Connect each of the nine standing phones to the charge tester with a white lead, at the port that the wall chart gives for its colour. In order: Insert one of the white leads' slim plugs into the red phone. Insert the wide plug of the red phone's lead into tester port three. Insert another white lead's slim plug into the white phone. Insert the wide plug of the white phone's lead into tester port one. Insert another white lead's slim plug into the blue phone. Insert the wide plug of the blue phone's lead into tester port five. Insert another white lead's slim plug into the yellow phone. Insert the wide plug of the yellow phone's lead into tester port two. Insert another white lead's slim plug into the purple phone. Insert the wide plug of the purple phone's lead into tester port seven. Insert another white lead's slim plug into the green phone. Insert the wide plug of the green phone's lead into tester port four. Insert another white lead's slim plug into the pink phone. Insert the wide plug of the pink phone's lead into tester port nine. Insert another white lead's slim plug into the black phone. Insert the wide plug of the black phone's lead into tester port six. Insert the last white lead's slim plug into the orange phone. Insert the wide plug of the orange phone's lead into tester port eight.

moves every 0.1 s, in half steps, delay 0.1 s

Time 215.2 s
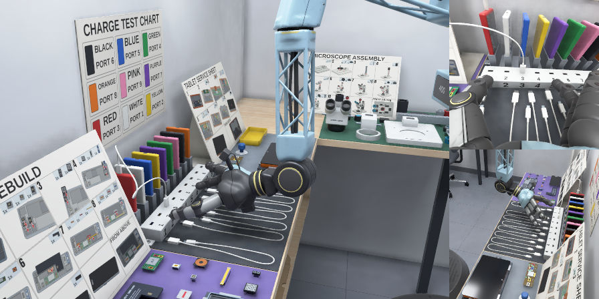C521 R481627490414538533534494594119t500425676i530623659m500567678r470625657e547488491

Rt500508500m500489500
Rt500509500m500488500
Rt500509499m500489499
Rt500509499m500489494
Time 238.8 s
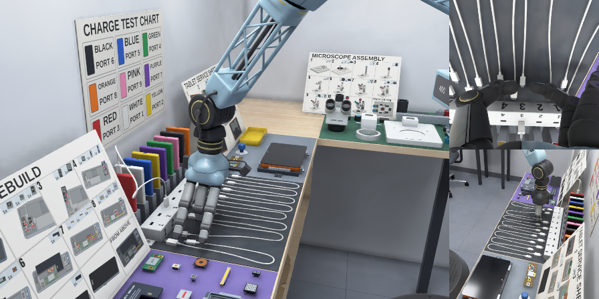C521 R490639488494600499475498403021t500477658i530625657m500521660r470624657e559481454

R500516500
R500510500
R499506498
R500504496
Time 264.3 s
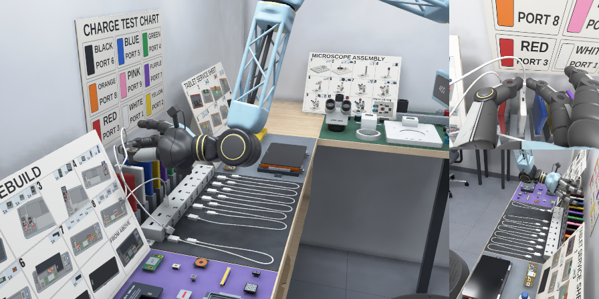C521 R444593489406513532532498595001t500487675i530587678m500512677r470587678e548483504

Rr500494501
hold
hold
hold
Ri500496500r500495500
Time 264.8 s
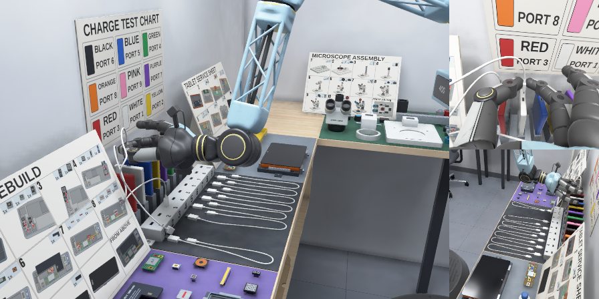C521 R444593489406513532532498595001t500487675i530583679m500512677r470580679e548483504

hold
Ri500496500r500495500
Ri500496500r500495500
Ri500495500r500495500
Ri500495500r500495500
hold
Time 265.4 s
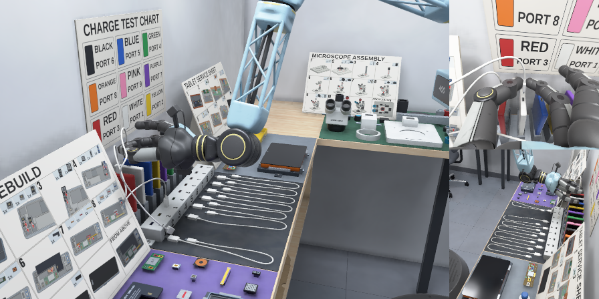C521 R444593489406513532532498595001t500487675i530576679m500512677r470572679e548483504

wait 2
Ri500495499r500495499
hold
Ri500495499
Ri500496499
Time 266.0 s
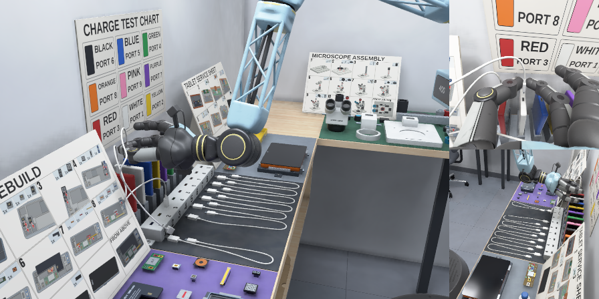C521 R444593489406513532532498595001t500487675i530567678m500512677r470564678e548483504

hold
Ri500498500
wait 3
R501514502497502499500
R501526502495502498500
R501520502
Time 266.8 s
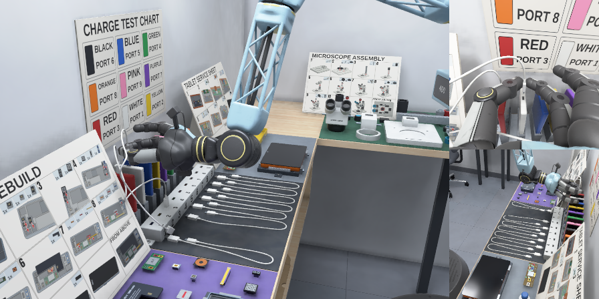C521 R444595489407513533533499594001t500487675i530565678m500512677r470564678e548483504

hold
hold
R500500500
hold
hold
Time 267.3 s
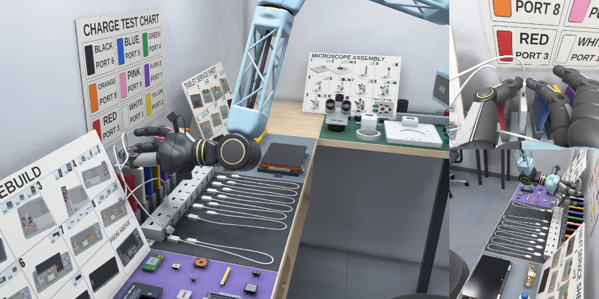C521 R444597489407514533533500594001t500487675i530565678m500512677r470564678e547485505

R502502499500498500500
R503506498500496500500
R503508498
R500506500
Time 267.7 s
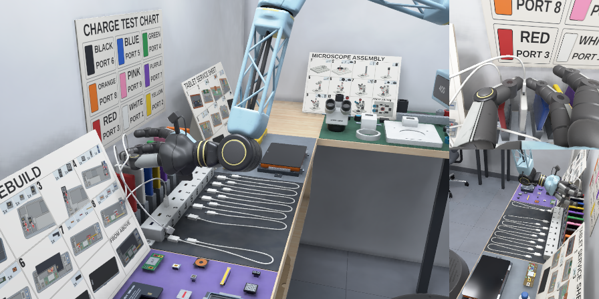C521 R445598489406514531532500595001t500487675i530565678m500512677r470564678e547485505

hold
hold
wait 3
R501502502
R499504503
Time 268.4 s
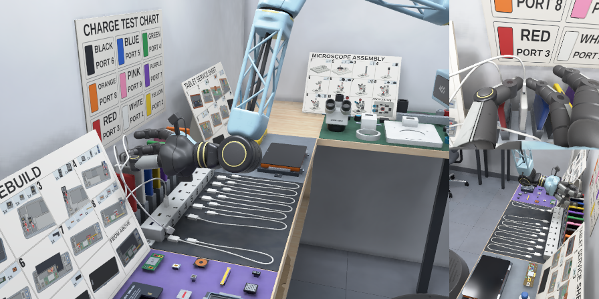C521 R445598489406514531532500595001t500487675i530565678m500512677r470564678e547486505

R497504502
R497504502
hold
hold
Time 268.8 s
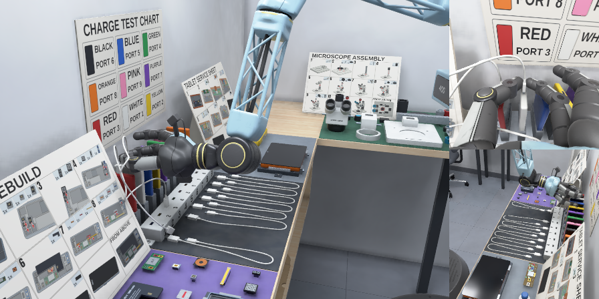C521 R444599489406514531532500595001t500487675i530565678m500512677r470564678e547487505

R500502500
hold
R500502500
hold
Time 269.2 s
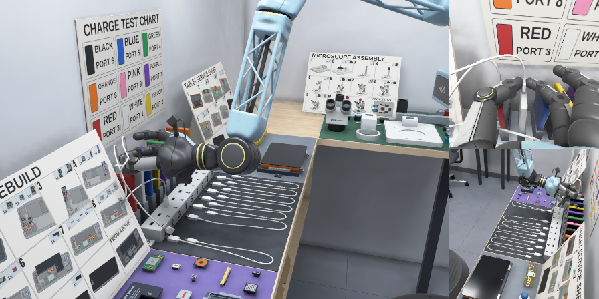C521 R444599489406514531532500595001t500487675i530565678m500512677r470564678e547487505

R502504499
R502506499
hold
hold
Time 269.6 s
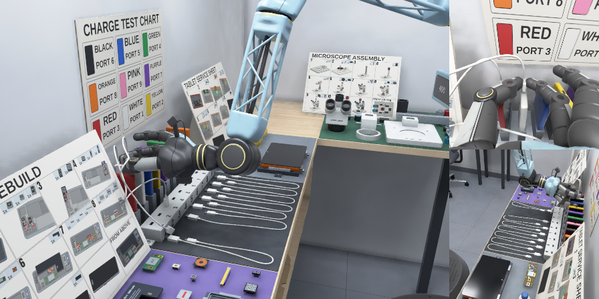C521 R444600489406514531532500595001t500487675i530565678m500512677r470564678e547488505

hold
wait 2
R503492501
R503480501
R500482500
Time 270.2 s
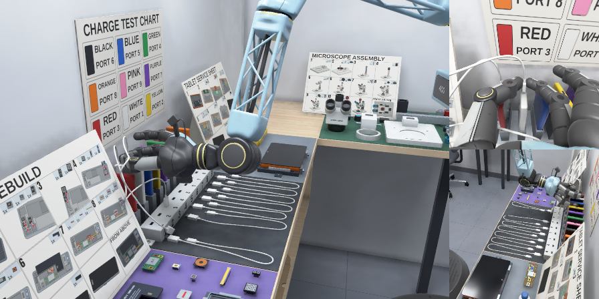C521 R444599489406514531531500595001t500487675i530565678m500512677r470564678e547487505

hold
hold
R500498500
hold
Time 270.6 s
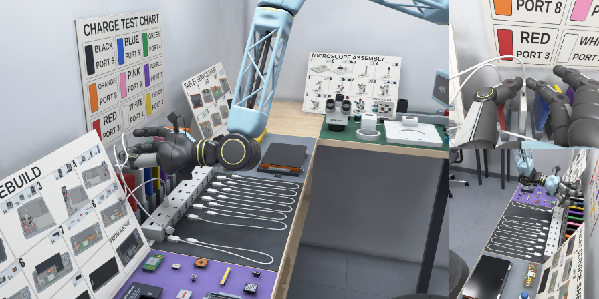C521 R444597489406514531532500595001t500487675i530565678m500512677r470564678e547485505

hold
hold
R502504499496506500500
R502506499494510501500
R501508497496508500500
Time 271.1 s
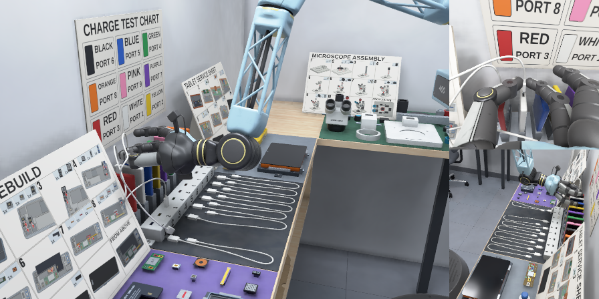C521 R445597489407514533533501594001t500487675i530565678m500512677r470564678e547485505

R500506500
hold
hold
hold
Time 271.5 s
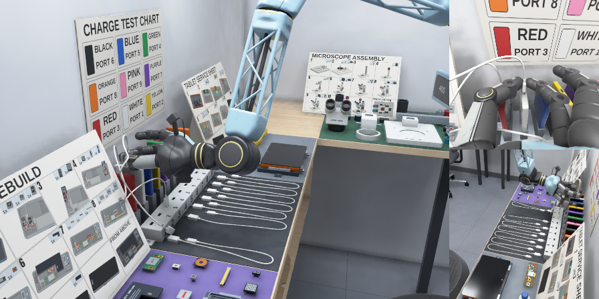C521 R445599489408515536536503593001t500487675i530565678m500512677r470564678e547487505

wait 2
R498500501
R496502500
R497504502
R497504502
hold
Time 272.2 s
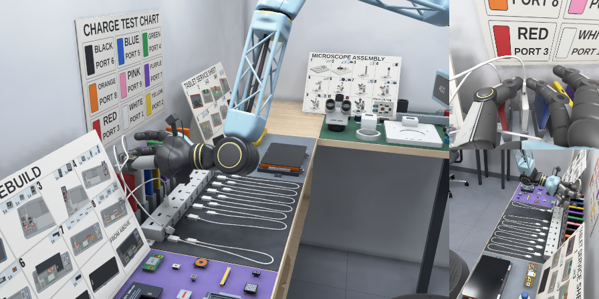C521 R444599489408515536536503593001t500487675i530565678m500512677r470564678e547487505

hold
R500502500
hold
R500502500
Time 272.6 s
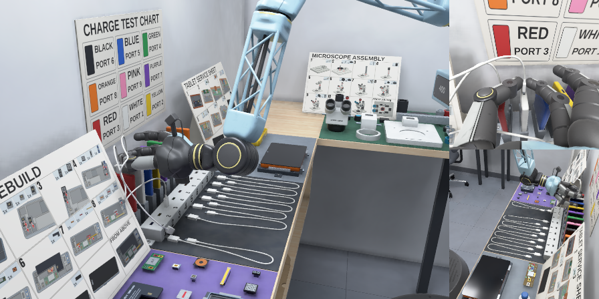C521 R444599489408515536536503593001t500487675i530565678m500512677r470564678e546488505

R500502500
R502504499
R502506499
hold
hold
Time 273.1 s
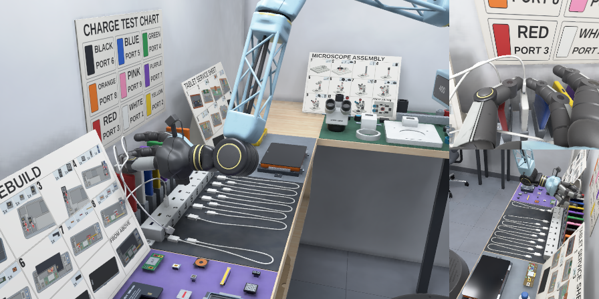C521 R444600489408515536536503593001t500487675i530565678m500512677r470564678e546488505

hold
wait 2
R502506499
R502510499
R500514500500500500500
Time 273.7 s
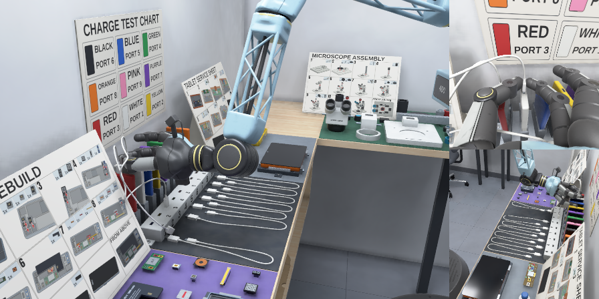C521 R444600489408515536536503593001t500487675i530565678m500512677r470564678e546489505

R501514502
R500510500
R502506499
hold
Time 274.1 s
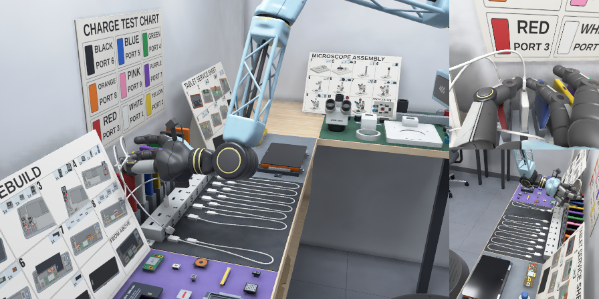C521 R444602489408514536536503593001t500487675i530565678m500511677r470564678e546490504

hold
hold
R502502499
R502500499
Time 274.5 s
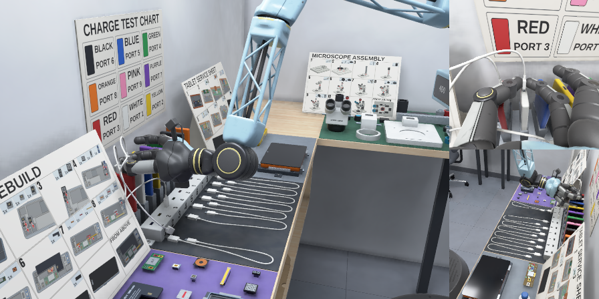C521 R444602489408514536536503593001t500487675i530565678m500511677r470564678e546490504

hold
hold
hold
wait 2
Rt500520490m500486493
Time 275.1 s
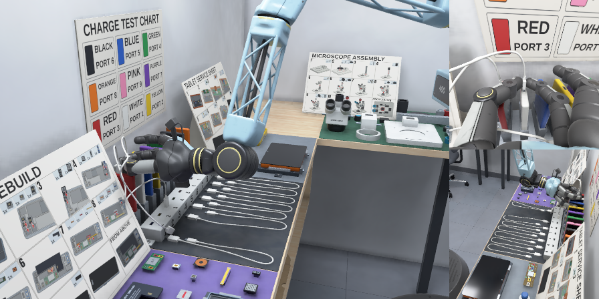C521 R444602489408515536536503593001t500487675i530565678m500511677r470564678e546490504

Rt500521490
Rt500520490
Rt500517491m500482492
Rt500515492
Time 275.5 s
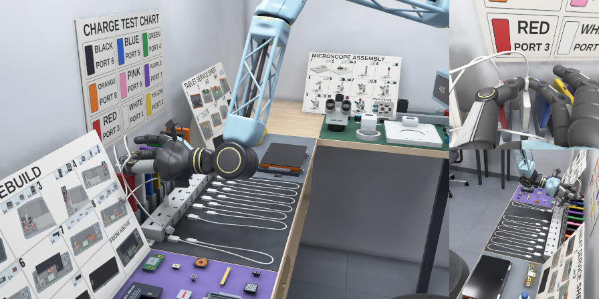C521 R444602489408515536536503593000t500491674i530565678m500514677r470564678e546490504

hold
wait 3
R501502497505508497500
R501504493510514497500
R501504493508512498500
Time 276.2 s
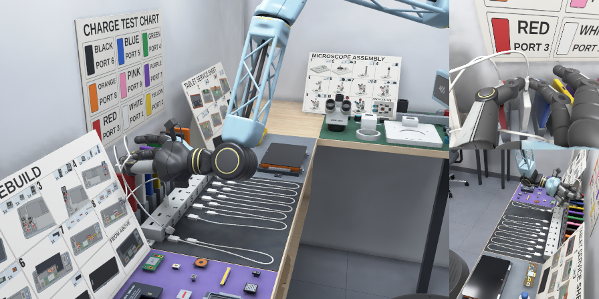C521 R444602489409515539540500592000t500491674i530565678m500514677r470564678e546490503

hold
hold
R502504499
hold
